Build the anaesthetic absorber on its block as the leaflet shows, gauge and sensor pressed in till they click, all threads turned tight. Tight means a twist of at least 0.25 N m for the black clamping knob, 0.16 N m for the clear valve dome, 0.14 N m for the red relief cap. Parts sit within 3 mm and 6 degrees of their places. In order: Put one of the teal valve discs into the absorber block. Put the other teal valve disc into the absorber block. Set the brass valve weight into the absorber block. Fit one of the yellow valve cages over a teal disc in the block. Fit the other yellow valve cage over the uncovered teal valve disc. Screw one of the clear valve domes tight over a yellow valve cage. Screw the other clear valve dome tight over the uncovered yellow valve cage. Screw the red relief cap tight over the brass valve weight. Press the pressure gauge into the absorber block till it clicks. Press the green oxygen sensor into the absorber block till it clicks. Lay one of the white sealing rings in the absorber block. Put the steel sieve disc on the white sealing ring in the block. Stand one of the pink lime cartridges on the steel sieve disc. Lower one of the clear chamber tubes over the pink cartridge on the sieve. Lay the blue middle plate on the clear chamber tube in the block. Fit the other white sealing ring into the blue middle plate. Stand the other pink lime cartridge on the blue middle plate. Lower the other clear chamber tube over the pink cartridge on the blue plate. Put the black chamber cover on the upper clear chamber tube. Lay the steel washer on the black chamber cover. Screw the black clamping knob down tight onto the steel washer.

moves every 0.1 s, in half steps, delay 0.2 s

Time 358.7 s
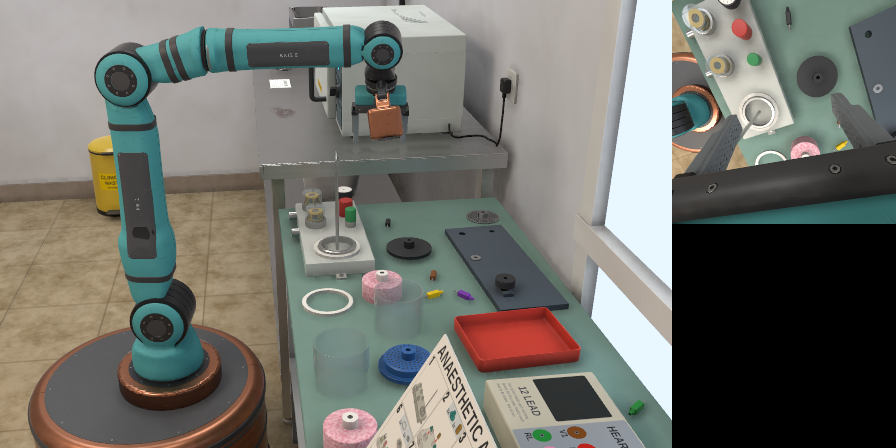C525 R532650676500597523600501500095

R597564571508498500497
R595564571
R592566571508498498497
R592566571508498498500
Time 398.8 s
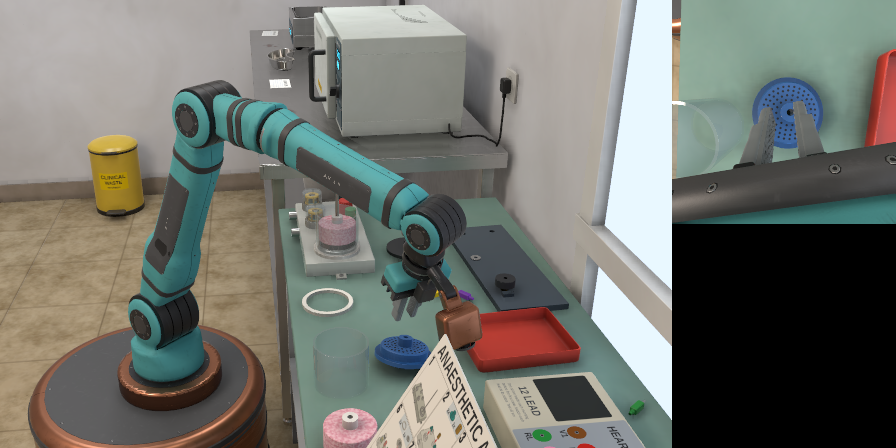C525 R537695559483593533589500545021

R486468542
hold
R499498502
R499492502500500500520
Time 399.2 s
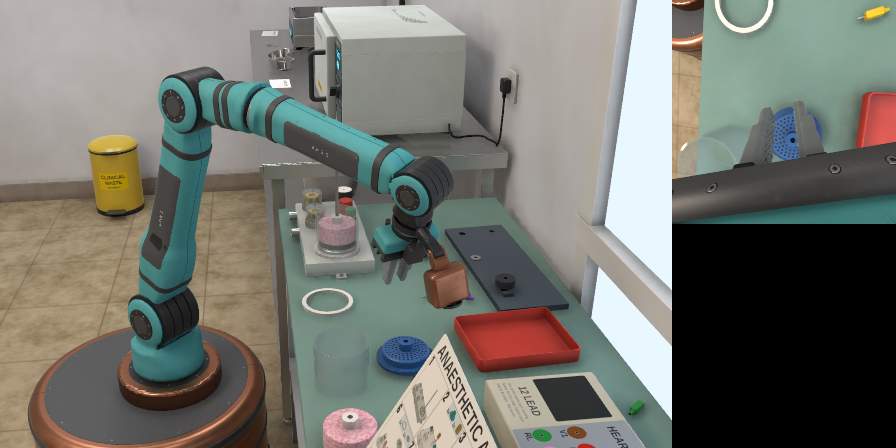C525 R533684573483593533589500545021

R497476501
R498462499
R501462492
R506476481
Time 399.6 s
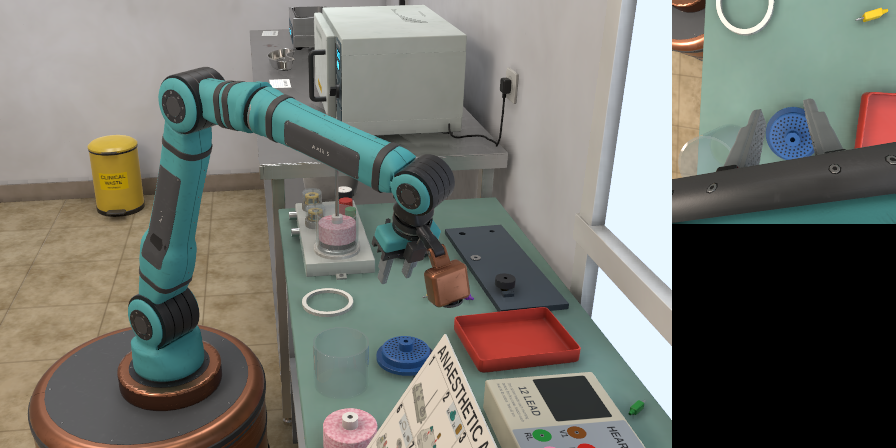C525 R533682573483593533589500545041

R512510466500504500500
R516540453500506500500
R519572445500508500500
R518586445500506500500
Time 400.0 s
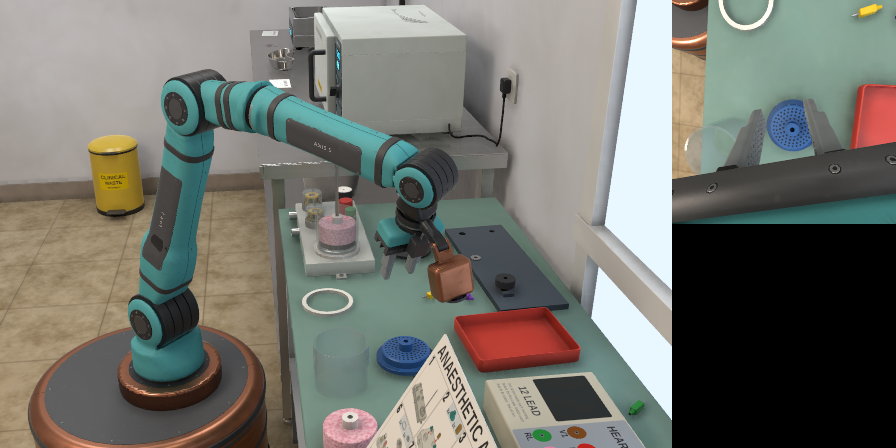C525 R534679570483593533589500545041

R514590458500506500500
R509580476
R502562490
R501542498
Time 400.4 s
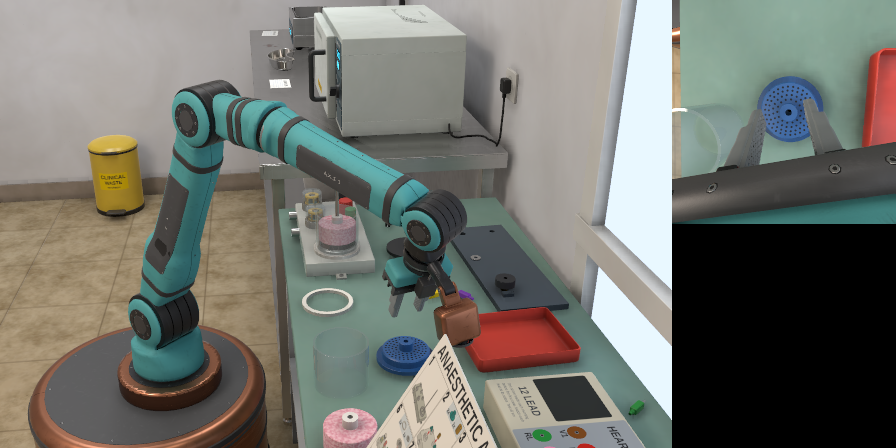C525 R538695560484592535591500541041

R498524499
hold
hold
hold
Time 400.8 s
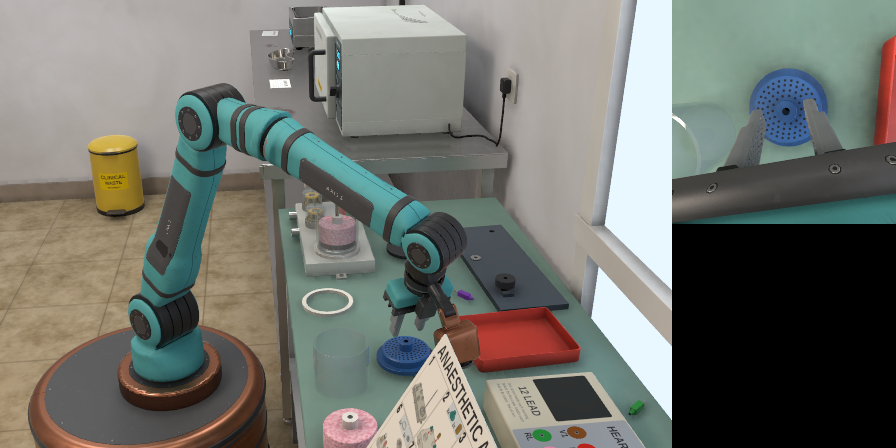C525 R538703559485593534592500540041

R499516502
R500536500
R500544500
R500538500
R497522501499500497500
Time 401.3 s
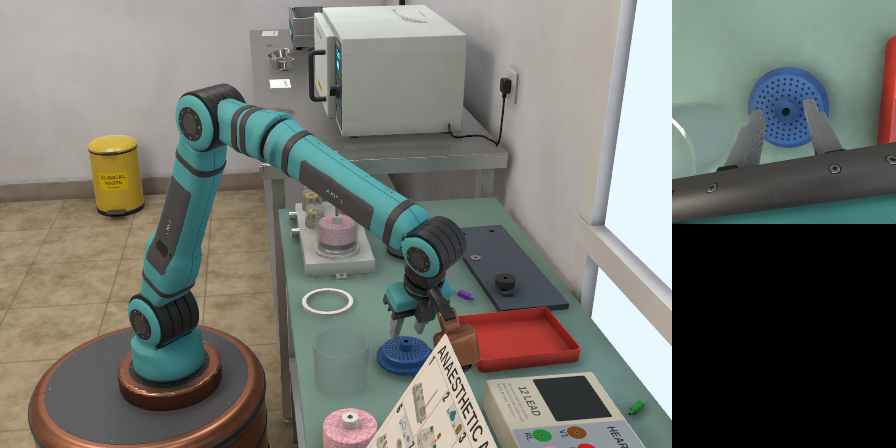C525 R538706559485593534592500540041

hold
hold
hold
hold
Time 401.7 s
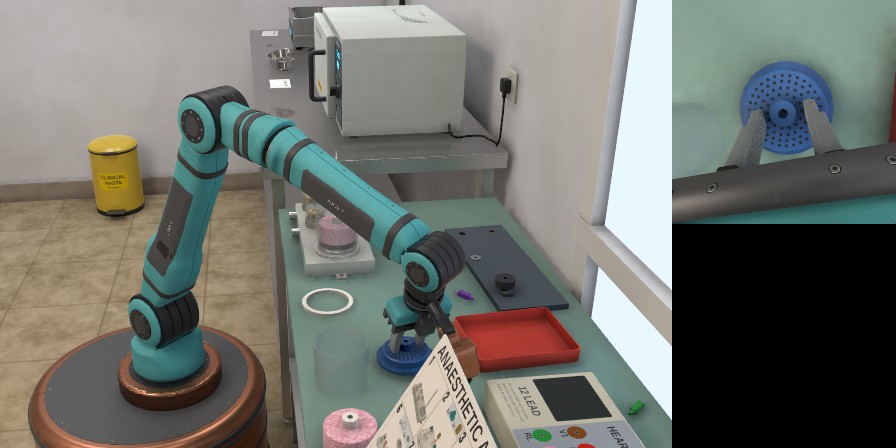C525 R539711558485593534592500540041

R499496502500500500478
hold
hold
hold
hold
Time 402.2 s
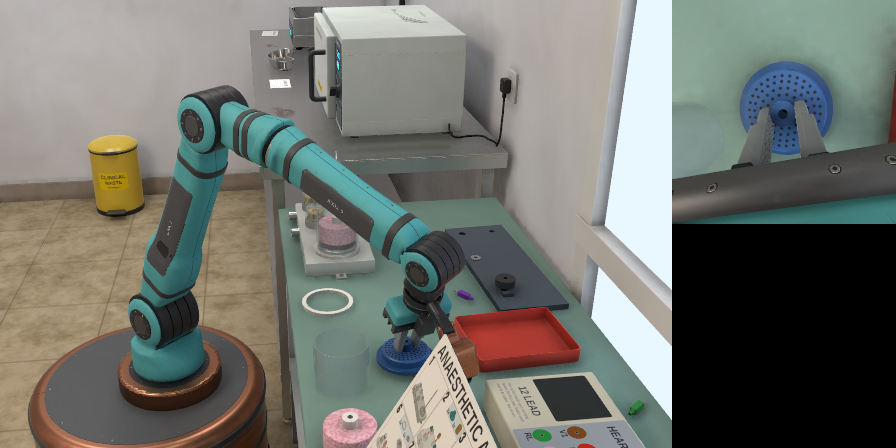C525 R539711558485593534592500540023

hold
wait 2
R498474506
R496448511
R488414532
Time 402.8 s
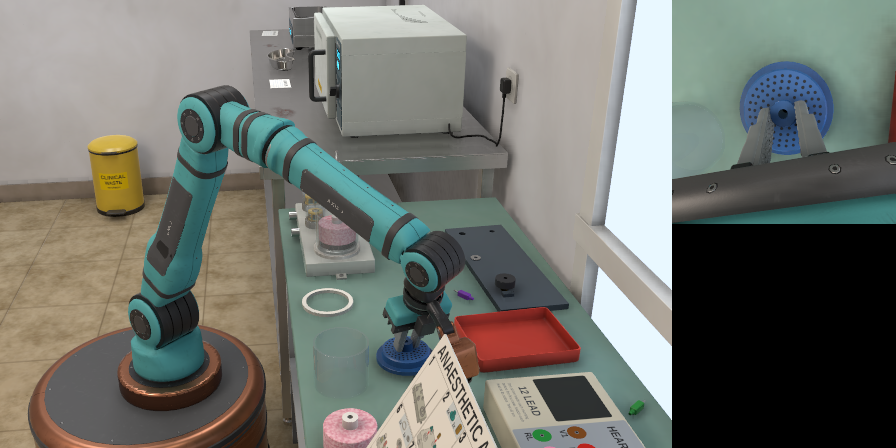C525 R538711558485593534592500540024

R479394556
R470384587
R464384608
R460390622
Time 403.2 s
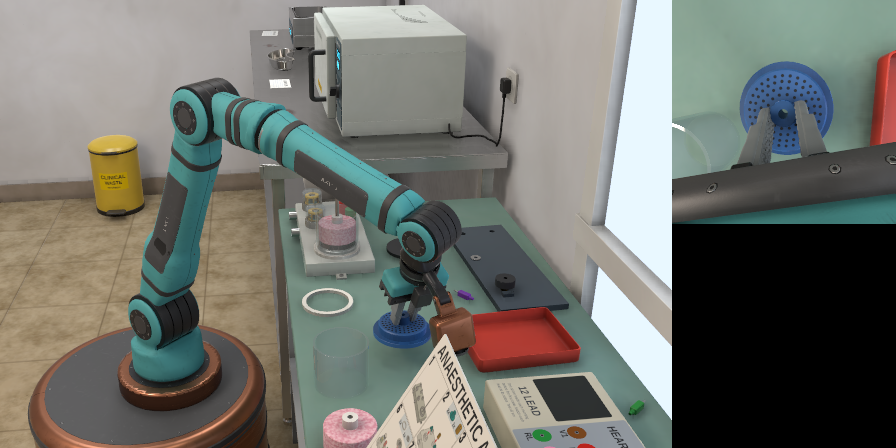C525 R536697565486593534592500540024

R458394625
R457396629
R457396629
R456398631
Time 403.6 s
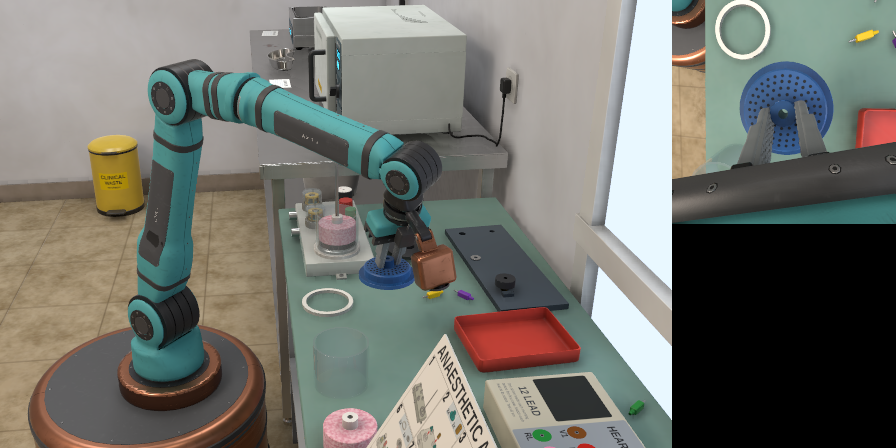C525 R529678586486593534592500540024

R456400631
R456400631
R455402633
R457404633
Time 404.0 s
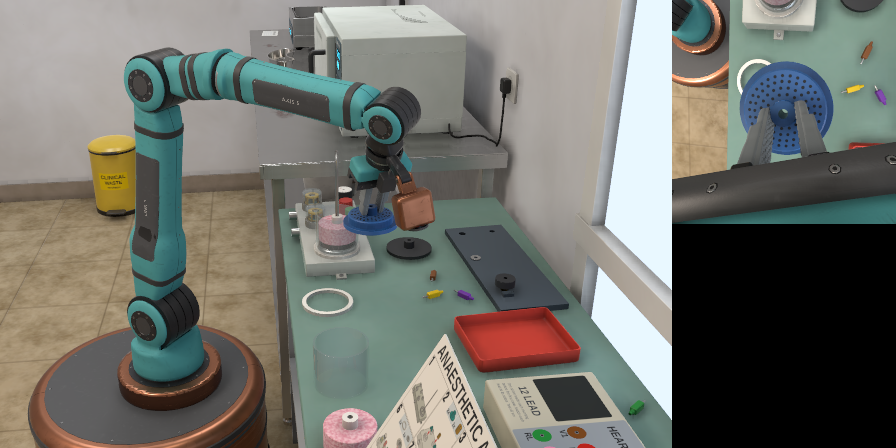C525 R522660608486593534592500540024

R456408637502498501500
R456414637
R456422635
R460436628
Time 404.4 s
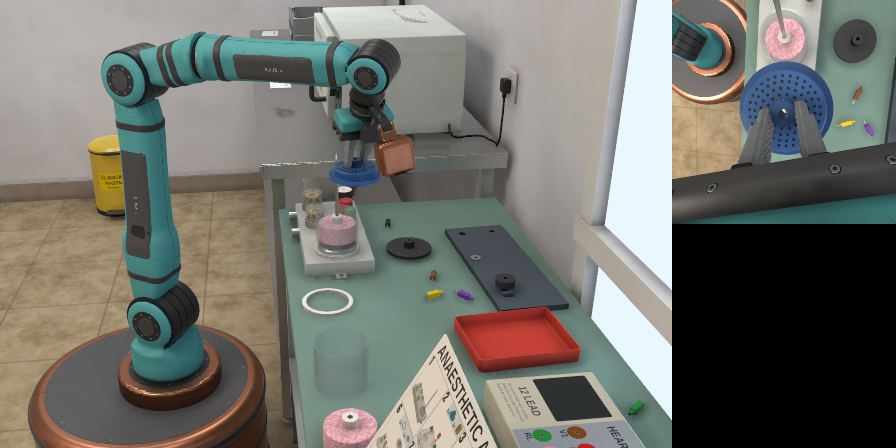C525 R515646629485593534591500541024

R464454617
R471484594
R479512573
R487530544
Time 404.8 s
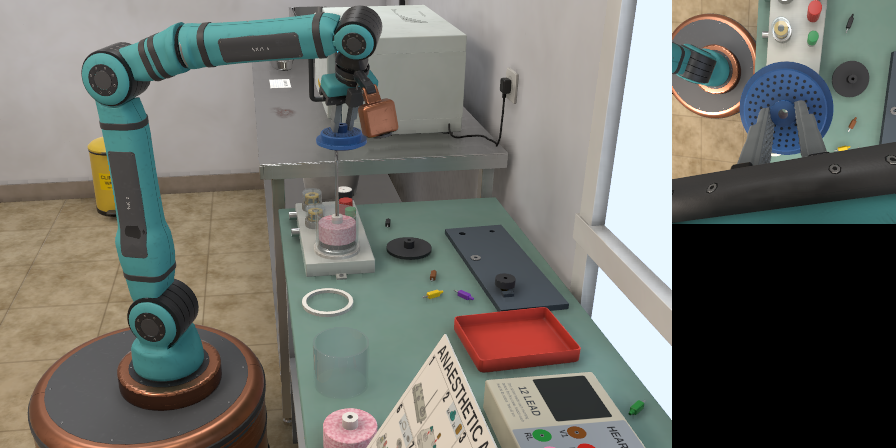C525 R507634654485593533591500541024

R494534521
R498524506
R497510501
hold
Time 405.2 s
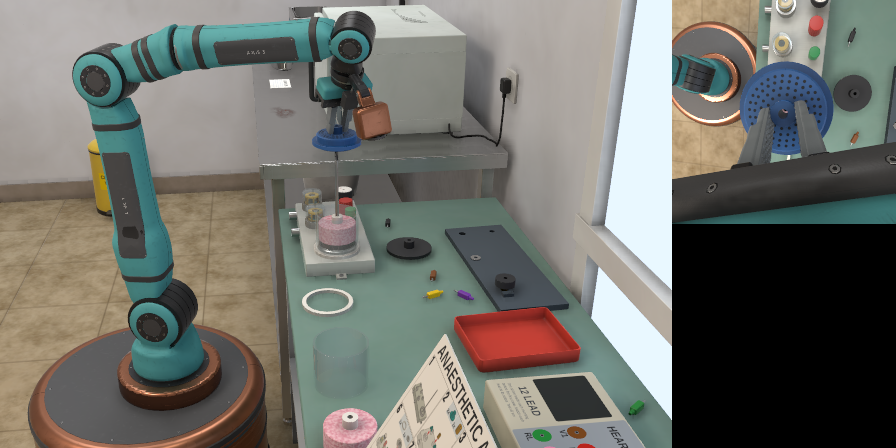C525 R505639662485593534591500541024

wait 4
R498498499
hold
hold
R496500499
R497502497
R497506497
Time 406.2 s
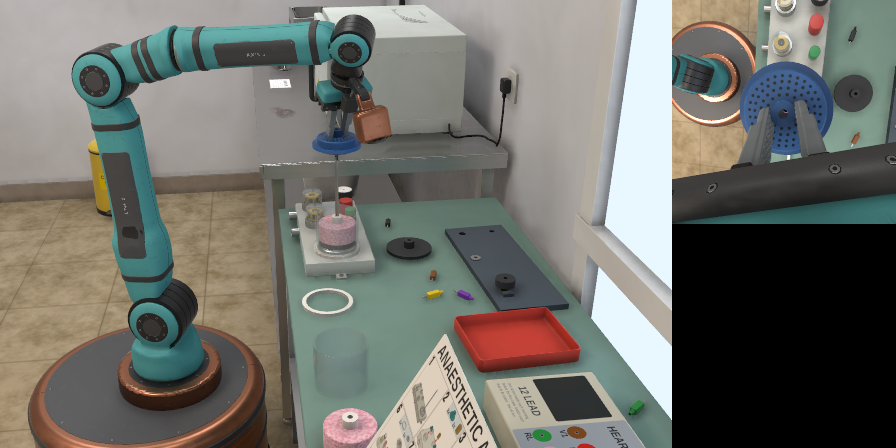C525 R505640662485593534591500541024

R498508499
R498510499
R497508501
R498506499
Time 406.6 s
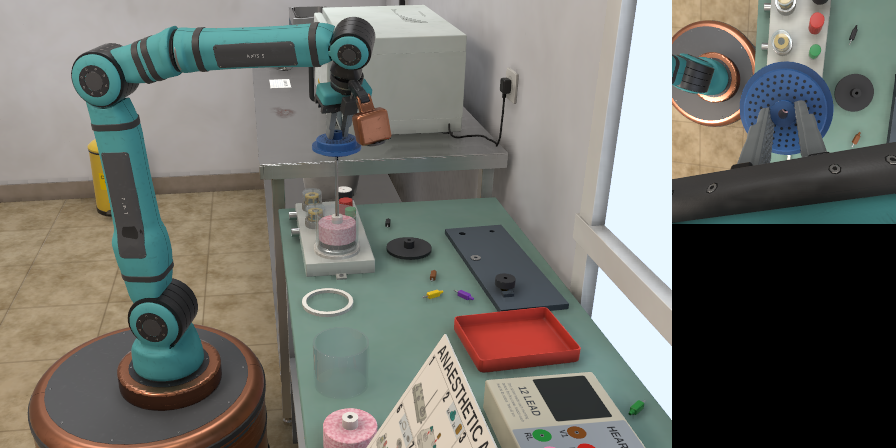C525 R505641661485593534591500541024

hold
hold
hold
R497520501
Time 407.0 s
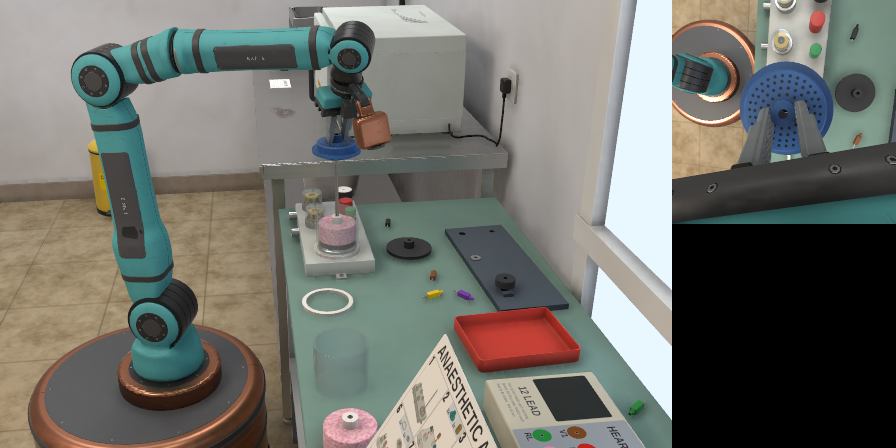C525 R505643661485593534591500541024

R497548501
R497580501
R498598499
R498608499
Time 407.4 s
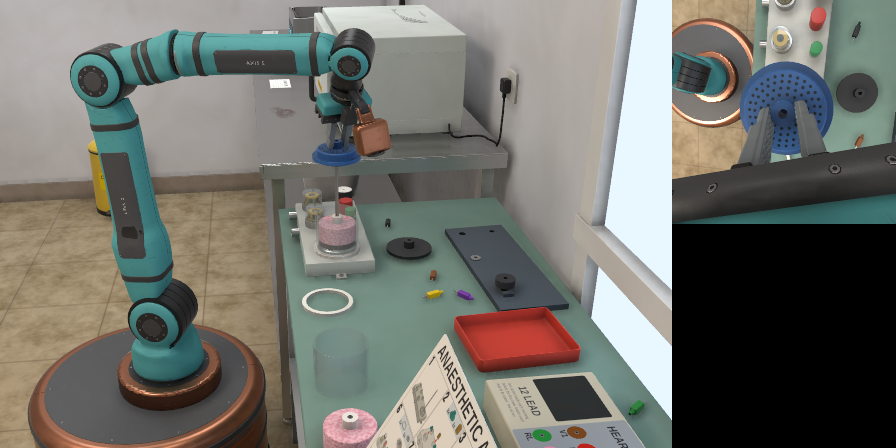C525 R505649661485593534591500541024

R498608499
R496598499
R496582499
R497560501
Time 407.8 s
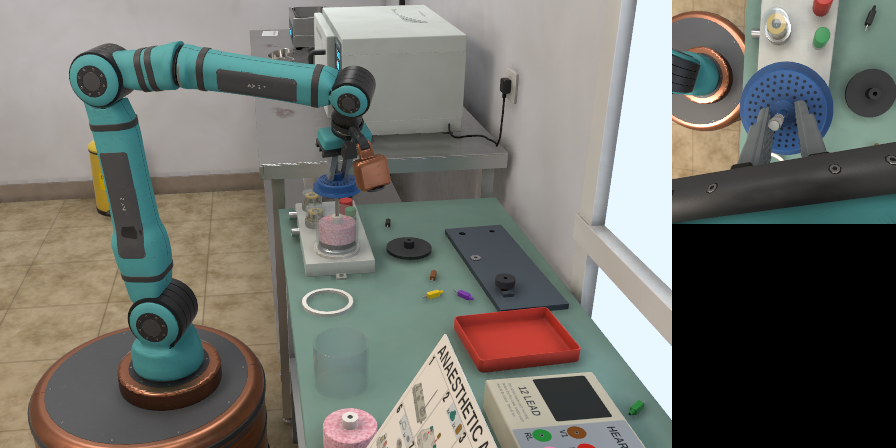C525 R505666661485593534591500541024

R497542501
R497524501
R498512499
hold
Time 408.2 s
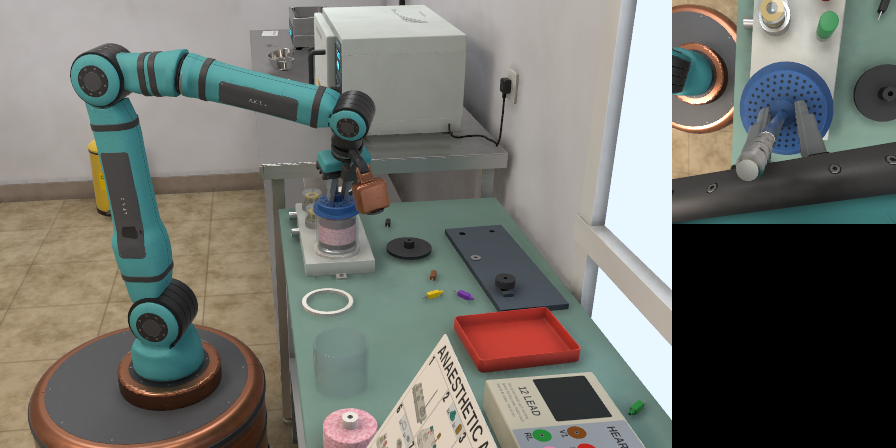C525 R505679661485593534591500541024

hold
hold
R497498501500500500540
R497498501500500500540
R497498501500500500540
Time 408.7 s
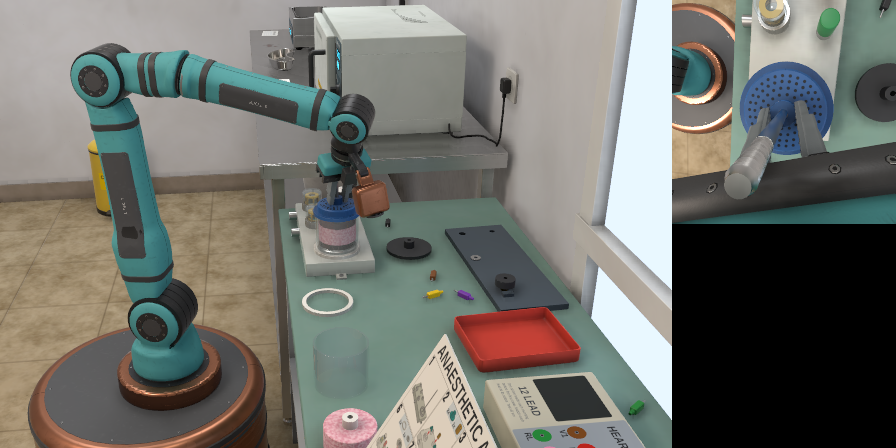C525 R505680661485593534591500541024

R498498499500500500540
R498498499500500500540
R500498500500500500540
R499498502500500500540
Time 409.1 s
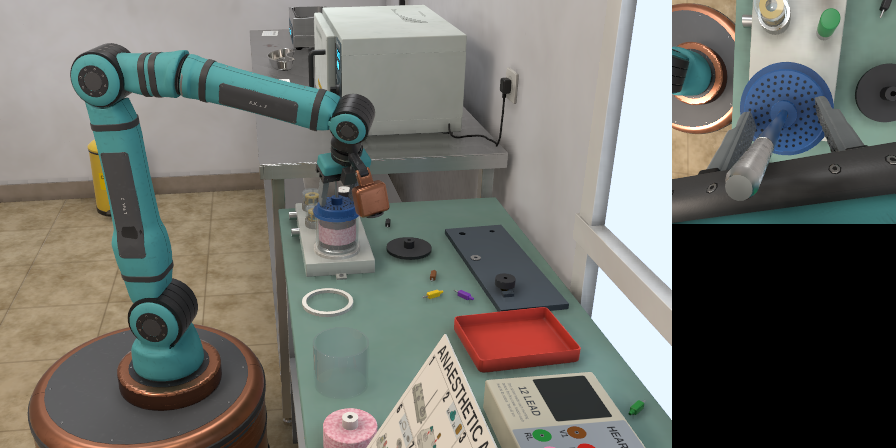C525 R505680661485593534591500541064

R497498501500500500540
hold
R498498499
hold
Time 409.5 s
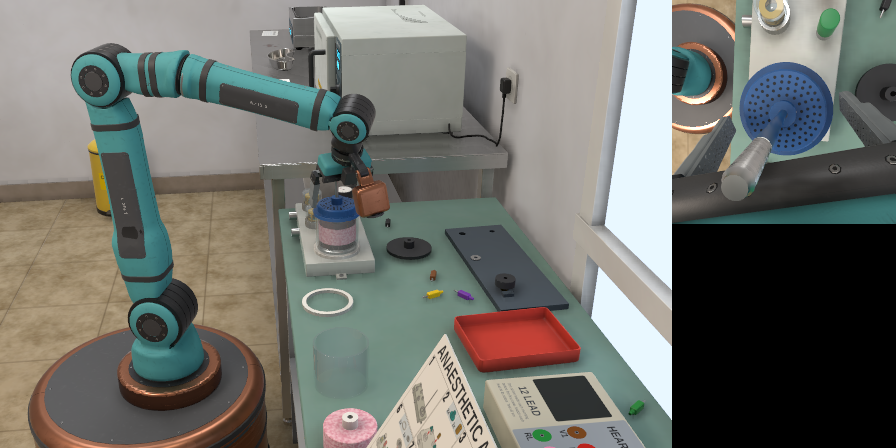C525 R505680661485593534591500541110

hold
R497490501
R497474501
R504458495
